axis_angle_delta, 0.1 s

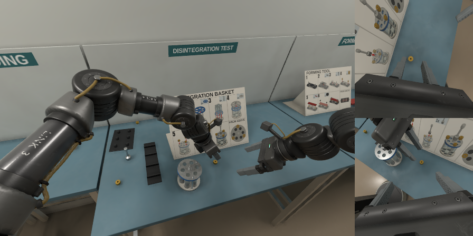R 494 -210 146, 28 55 -79, 89 -46 0, 110. L 565 -117 91, 21 -49 -85, -91 -41 1, 40. Base. Camera 137 7 585, 80 7 -59, 9 -100 0

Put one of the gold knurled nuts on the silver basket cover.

right position: 0.0 0.0 0.0
left position: 1.3 -1.6 -2.0; rotation: 0.20 -0.74 0.64 0.6
base: 0.0 0.0 0.0
